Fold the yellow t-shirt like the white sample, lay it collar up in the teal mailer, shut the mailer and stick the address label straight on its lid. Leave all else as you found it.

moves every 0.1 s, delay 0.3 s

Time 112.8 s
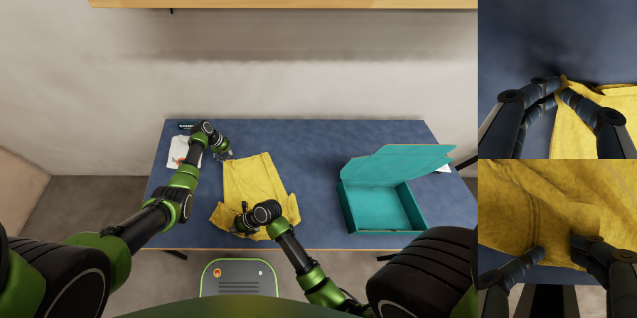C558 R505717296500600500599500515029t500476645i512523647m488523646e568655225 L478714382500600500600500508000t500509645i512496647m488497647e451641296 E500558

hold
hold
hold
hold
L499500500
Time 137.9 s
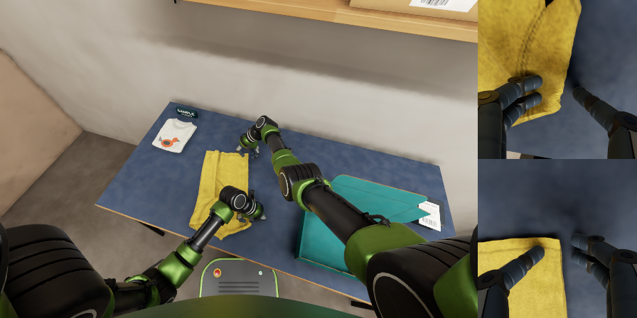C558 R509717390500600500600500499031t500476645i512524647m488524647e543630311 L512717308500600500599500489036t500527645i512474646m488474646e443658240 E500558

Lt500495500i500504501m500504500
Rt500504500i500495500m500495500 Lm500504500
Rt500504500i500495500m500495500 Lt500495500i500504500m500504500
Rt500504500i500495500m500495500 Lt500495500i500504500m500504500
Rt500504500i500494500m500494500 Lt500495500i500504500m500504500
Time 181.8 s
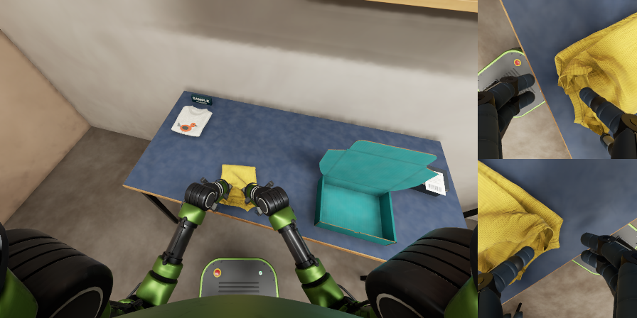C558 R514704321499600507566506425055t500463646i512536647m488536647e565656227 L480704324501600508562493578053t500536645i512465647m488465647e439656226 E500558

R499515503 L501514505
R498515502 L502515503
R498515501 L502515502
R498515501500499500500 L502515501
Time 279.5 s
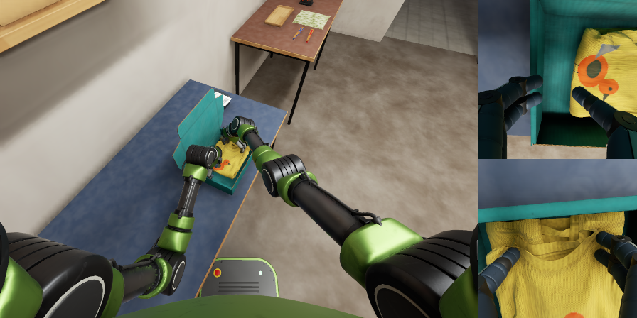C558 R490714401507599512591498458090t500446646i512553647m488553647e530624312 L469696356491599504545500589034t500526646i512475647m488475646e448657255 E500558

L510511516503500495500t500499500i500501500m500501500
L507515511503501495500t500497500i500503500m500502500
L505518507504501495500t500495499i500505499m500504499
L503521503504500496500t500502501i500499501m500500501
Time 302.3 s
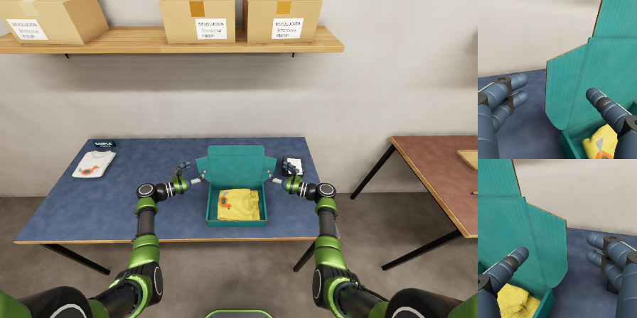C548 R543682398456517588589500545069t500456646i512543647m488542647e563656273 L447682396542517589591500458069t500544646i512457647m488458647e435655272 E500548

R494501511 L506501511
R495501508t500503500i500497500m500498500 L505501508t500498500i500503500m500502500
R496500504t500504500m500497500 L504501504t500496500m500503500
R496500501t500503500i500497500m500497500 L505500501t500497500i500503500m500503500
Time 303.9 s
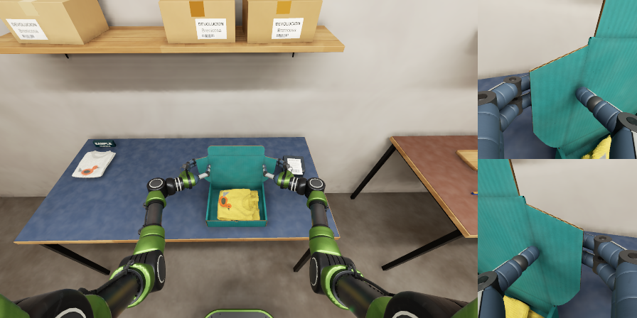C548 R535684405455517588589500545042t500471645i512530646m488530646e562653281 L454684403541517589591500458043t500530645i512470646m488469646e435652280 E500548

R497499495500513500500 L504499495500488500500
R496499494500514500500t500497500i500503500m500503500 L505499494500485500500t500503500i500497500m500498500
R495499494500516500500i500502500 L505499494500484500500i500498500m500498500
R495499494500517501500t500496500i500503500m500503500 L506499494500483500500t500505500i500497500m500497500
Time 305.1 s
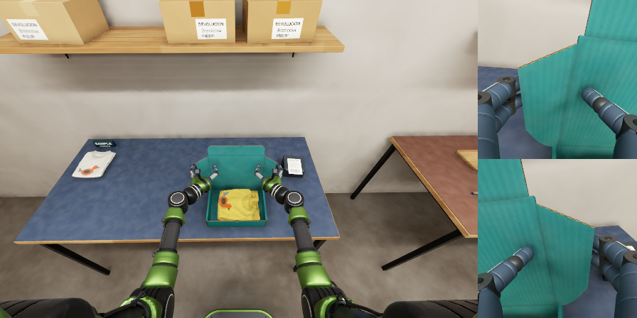C548 R532684401498518598600500502061t500461645i512538647m488541647e555659262 L458684400498517598600500502061t500539645i512462647m488460646e444659260 E500548

R489500495500509500500t500493500 L510500495500491500500i500496500
R489499494500508500500t500494500i500503499 L511500494500492500500t500506500i500496500m500499500
R489499494500507500500t500499500i500501500m500499500 L511499494500493500500t500501500i500499500m500501500
R490499495500506500500t500510500i500493500m500492500 L510499495500494500500t500491500i500508500m500508500
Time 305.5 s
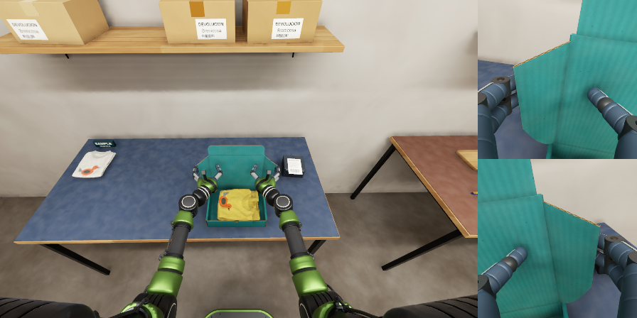C548 R529684400512518598599500488074t500454645i512545647m488547646e553660259 L461684399485517597599500515075t500546646i512455647m488454647e446660257 E500548

R492499496t500517499i500487500m500486500 L508499496t500483498i500514499m500514499
Rt500519498i500484499m500483499 Lt500482498i500516499m500517499
Rt500495500i500501500m500498500 Lt500505500i500499500m500501500
Li500493501
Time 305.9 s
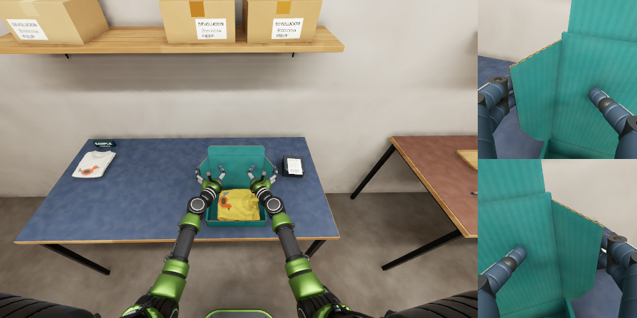C548 R526684398520518596598500480073t500457645i512546647m488548646e552660258 L464684397477517596597500523073t500544646i512455647m488453647e447660255 E500548

Ri500508500m500504500 L501500500i500491501m500495501
Ri500504500m500501500 Li500495500m500498500
hold
Ri500499500m500497501 Lm500502500
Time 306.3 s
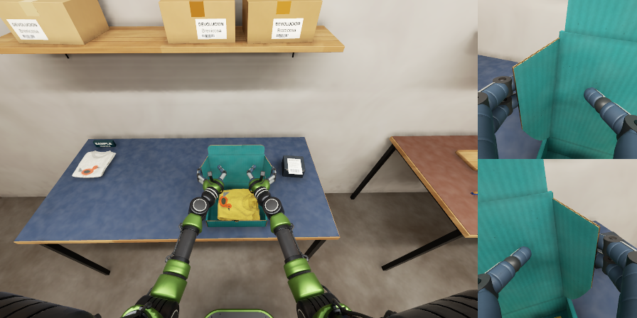C548 R526684398520518596598500479070t500458645i512544647m488545646e552660257 L464684397477517596597500524070t500543645i512457647m488455646e447660255 E500548

Li500502500m500504500
Ri500498500m500495500 Li500503500m500505500
Ri500497500
Rt500505500i500499500m500499500 Lt500495500i500499500m500501500
R500499498i500497500m500497500 L500499497500499500500t500496500i500502500m500503500
R500499496t500510499i500492500m500492500 L500499496t500491499i500507500m500507500
R497499494t500514498i500487499m500487499 L503499494500500500500t500487499i500512500m500512500
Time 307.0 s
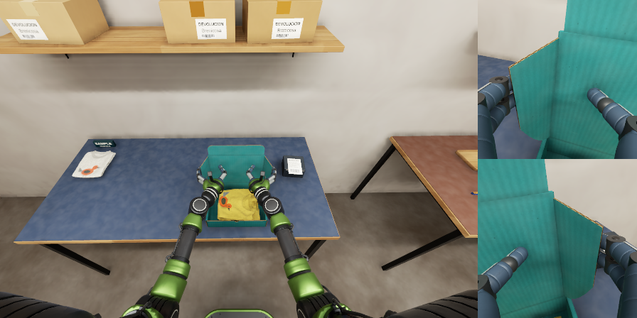C548 R525684398520518596598500480074t500455645i512546646m488547647e552660257 L464684397477518596597500523074t500545645i512454647m488453646e447660255 E500548

R494499492501498500500t500513498i500488499m500487499 L506499492500502500500t500486498i500513499m500514500
R490499492t500494501i500499500m500496500 L510499492t500487497i500515498m500516498
R489499492500497500500m500499501 L511499492500503500500t500509501i500499500m500502500
R488499494500497500500 L513499493501503500500
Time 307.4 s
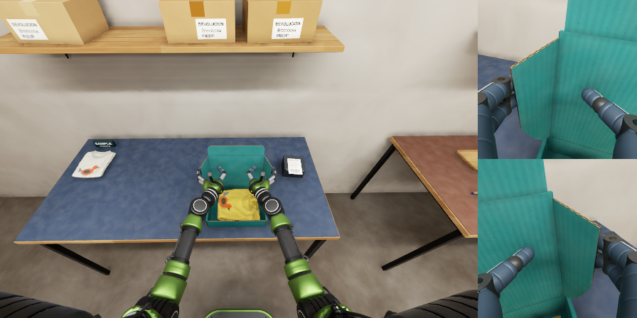C548 R525684397520518596598500480059t500466644i512540646m488543646e552660257 L464684396476518596597500524061t500536645i512458647m488456646e447660254 E500548

R488499495500497500500m500497500 L513499494501503500500t500512502i500494501
R488499495500496500500m500495499 L513499495500504500500i500498500m500501500
R488499495500495500500i500498500 L512499496500505500500m500503500
R488499496500495500500i500497500m500494499 L512499497500505500500m500504500
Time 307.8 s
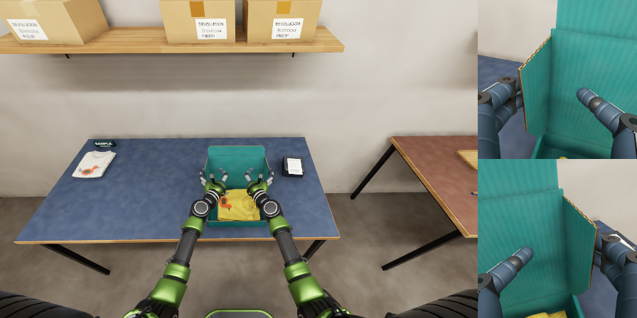C548 R522684395517517597599500483064t500461645i512541647m488542647e552660255 L468684394480517596598500521060t500537645i512460647m488459647e447661252 E500548

R489499498m500494500 L511499498500504500500i500503500m500505500
R490499499 L510499499i500504500m500506500
R492499500i500496500 L509499500i500505499
R494499500m500495500 L507499500m500507499
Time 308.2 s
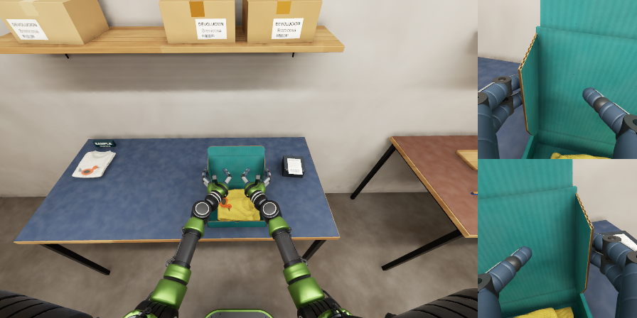C548 R518684394512517598599500488064t500460645i512541647m488541646e552660255 L472684393484517597599500516065t500540645i512457647m488457647e447661252 E500548

R496499500i500496500 L505499499i500506499
Ri500495500 Lm500506499
R500499499 L500499498i500506500
R503499498 L497499498m500505500
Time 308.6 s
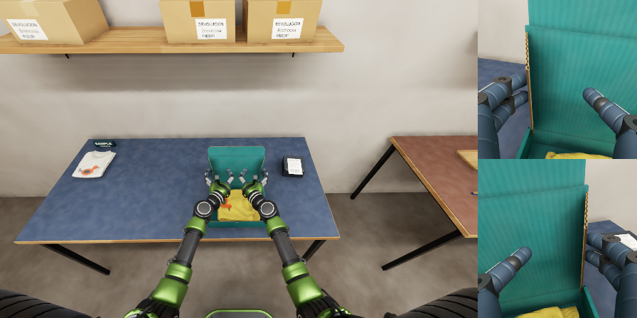C548 R515684394511517598599500489063t500460645i512541647m488539647e552660255 L475684393486517597599500514064t500540645i512458646m488459647e448661252 E500548

R506499498m500496499 L494499498
R508499498i500496500 L491499498
R510499498 L490499498
R511499499m500498500 L489499499m500502500
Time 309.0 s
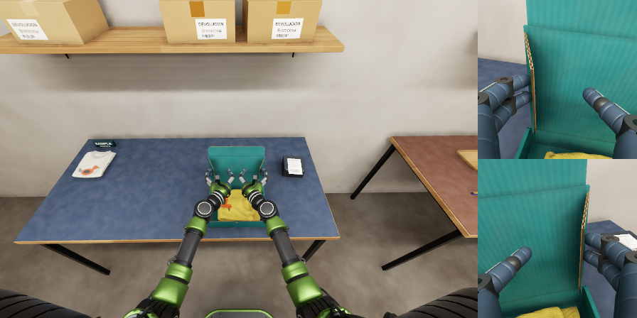C548 R515684394511517598599500489061t500460645i512539647m488538647e552660255 L475684393486517597599500514061t500540645i512461646m488462646e448661252 E500548

R510499499m500499500 L490499499m500501500
R508499500i500499500 L492499500
R507499500m500499500 L494500500i500501500m500501500
Rm500499500 Lm500499500
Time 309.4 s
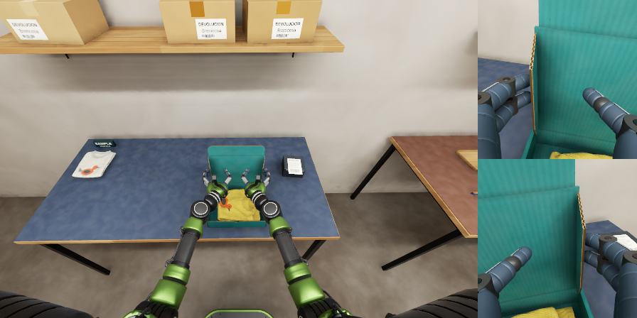C548 R519684394511517598599500489060t500460645i512537647m488537646e552661254 L471684393486518597599500514059t500540645i512463646m488463646e447661252 E500548

Ri500501500m500501500 L498500500i500499500
Ri500502500
L500499499
Li500499500m500499500
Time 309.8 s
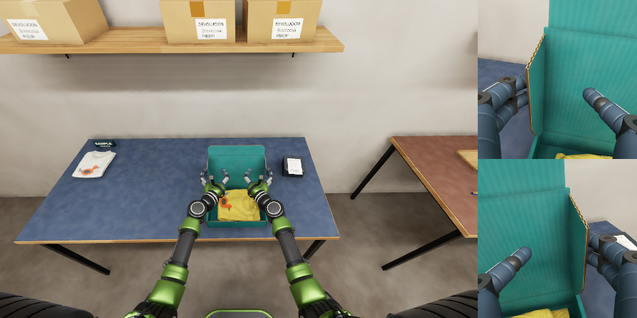C548 R521684394511517598599500489060t500460645i512537647m488537646e553661254 L469684393486518597599500514059t500540645i512463646m488463647e447661251 E500548

hold
hold
Lm500501500
R499500499
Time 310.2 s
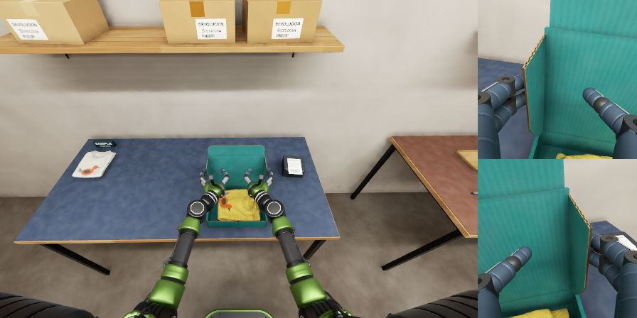C548 R521684394511517598599500489062t500460645i512539647m488539646e553661254 L469684393486518597599500514061t500540645i512462646m488461647e447661251 E500548

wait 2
R500499499500499500500 Lm500502500
R499499498 L503499498500501500500
R499499496500498501500 L505499497500502500500
R497499495500496501500m500498500 L507499495500504500500i500501501
R495499494500495500500i500499499 L507499494500505500500
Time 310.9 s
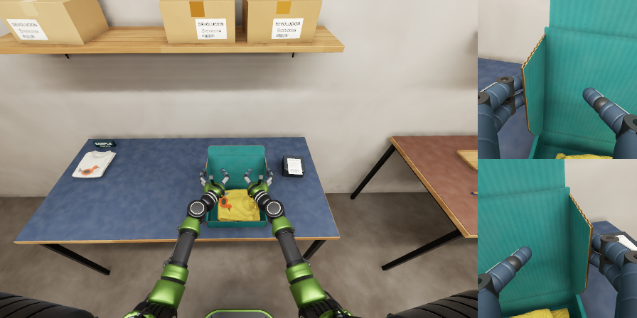C548 R521684394511517598599500489062t500460645i512539647m488540646e553661254 L469684393486518597599500514062t500540645i512461646m488460647e447661251 E500548

R494500493501494500500 L507500493501505500500m500503500
R494500491501495500500m500497500 L507501492501505500500i500502500
R496502488501495500500 L505502488501506500500
R497503485502495500500 L504504485502506500500
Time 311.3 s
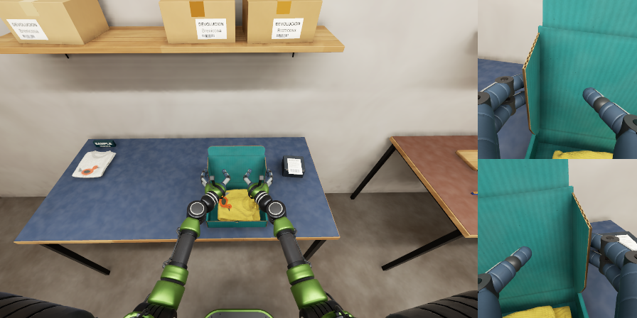C548 R520684393507518598600500493062t500460645i512540647m488540647e553661253 L471684392490518598599500510062t500540645i512460647m488460647e447661251 E500548

R498506483503496500500 L502506482i500503499m500503500
R498507481i500497500m500497500 L501507481503502500500
R499509480503499500500 L501509480503500500500
R500511479503500500500m500497500 L501510479503500500500i500504499
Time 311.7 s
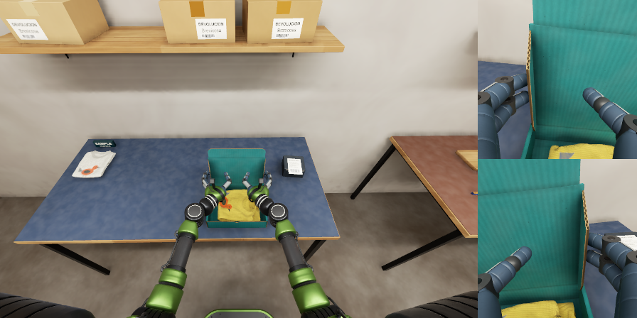C548 R519685389500516599600500500063t500460645i512540646m488540647e554661250 L473685388497516599600500503062t500540645i512460647m488460647e446661248 E500548

R500512480503500500500 L501513479503500500500
R500513480503500500500i500497500 L500513480503500500500
R500513482503500500500i500499500m500501500 L500514481503500500500i500500501m500499500
R500513483503500500500i500501500 L500513483503500500500i500498501
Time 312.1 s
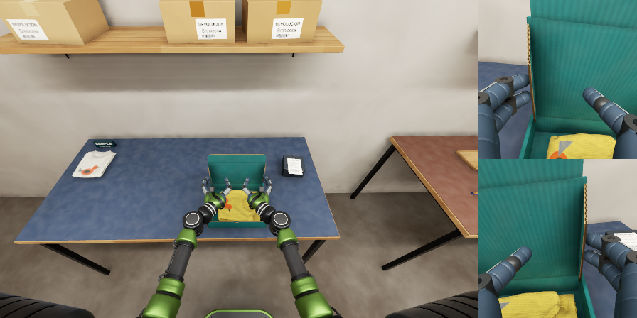C548 R518688382498513599600500502061t500460645i512539646m488538647e555661244 L473688381498513599600500502061t500540645i512461646m488462647e445661241 E500548

R500511486503500500500m500502500 L500511486503500500500m500498500
R500509489503500500500 L499509489503500500500i500499500
R500506493 L500505494
L500502497
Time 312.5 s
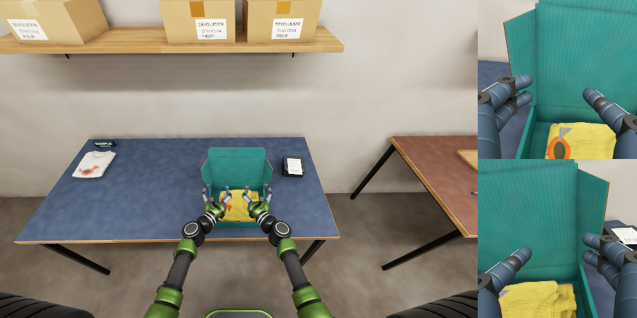C548 R518693377498510600600500502060t500460645i512538646m488538647e556661241 L473693376498509600600500502060t500540645i512462647m488462647e445661238 E500548

hold
hold
hold
R503496500499499499500t500508500i500492500m500492500 L497496500499501501500t500492500i500508500m500508500
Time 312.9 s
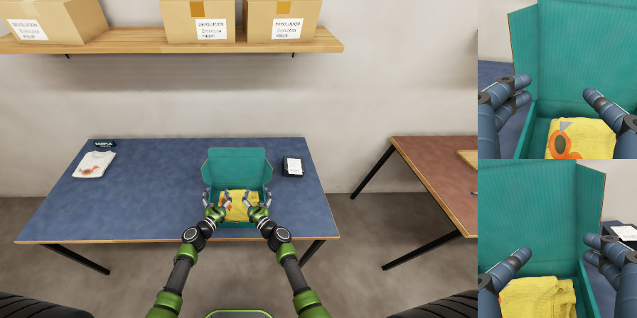C548 R518695374498507600600500502061t500460645i512538646m488539647e556661240 L473695373498507600600500502061t500540645i512461647m488461647e445661237 E500548

R506493502497498499500t500512500i500488500m500488500 L494493502497502501500t500488500i500512500m500512500
R509489503495496498500t500512500i500488500m500488500 L490490504495503502500t500488500i500512500m500512500
R512487505493495498500t500504499i500497500m500497499 L488487505493505502500t500496499i500504499m500504499
R515485506492494497500t500503500i500498500m500497500 L486485506492506503500t500498500i500503500m500503500
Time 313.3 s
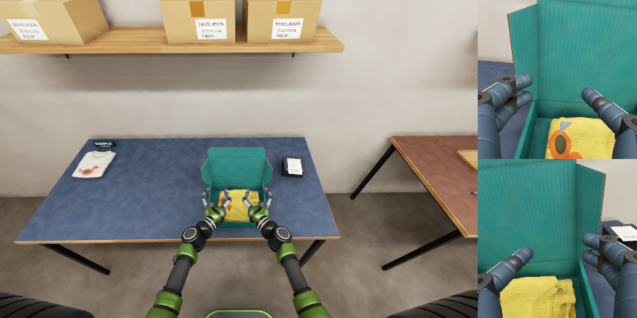C548 R519695374498508600600500502054t500464646i512535646m488535647e556661240 L473695373499508600600500501054t500536645i512465647m488465647e445661237 E500548

R517484507491494496500t500504499i500497499m500496499 L484483507491507503500t500495499i500504499m500504499
R517483508490493496500t500510498i500492499m500491499 L482483507490507504500t500489497i500509498m500509498
R518483508489493496500t500502500i500499500m500499500 L481483508489507504500t500498500i500502500m500502500
R518483508488493496500t500497501i500501501 L482484508488507504500t500503501i500498501m500498501
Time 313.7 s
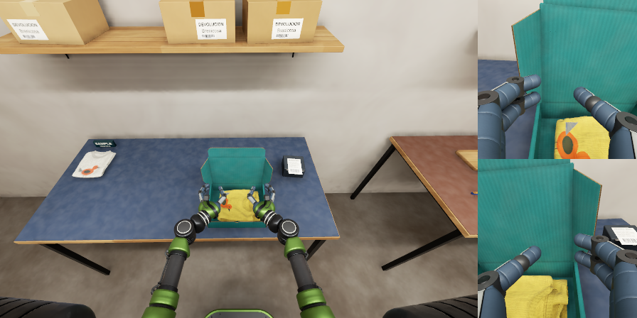C548 R523690376492516598600497509038t500472645i512528646m488527646e556661239 L469690375505516599600503495038t500528645i512473647m488473646e445661237 E500548

R517484508488493496500 L483484508488507504500
R516485508489493496500 L484484508489508504500t500503501
R515485507489492496500 L485485507489508504500
R514486507489492496500 L486486507489508504500
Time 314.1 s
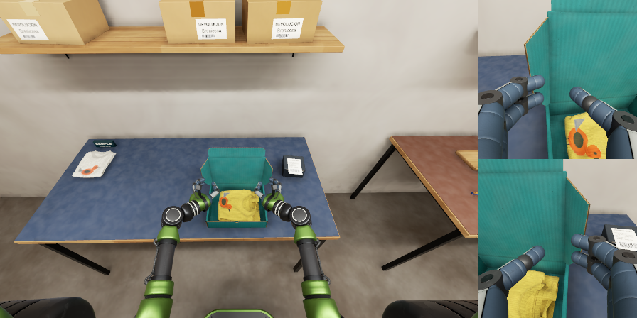C548 R529685379484530594598494518032t500475645i512525646m488524646e556661243 L463685378513529595599506485031t500525645i512476646m488476646e445661241 E500548

R513487507489492496500 L487487507489507504500
R512489507489493496500 L488488507489507504500
R510489507489493496500 L489489507489507504500
R509490507489492495500 L491490507489508504500
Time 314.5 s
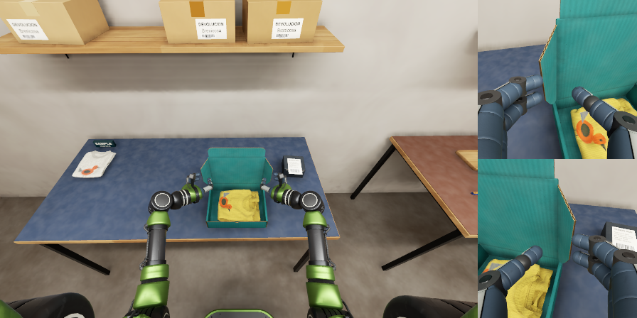C548 R534680382477543587595492529035t500473645i512525647m488525646e556661251 L457680381520543588596508474034t500526645i512475647m488475647e444661249 E500548

R508491506489492496500 L492491506489508505500
R507493506489492496500 L493493506489508505500
R506494506489493496500 L495494506489508504500
R503496508490493496500 L497495508490507503500
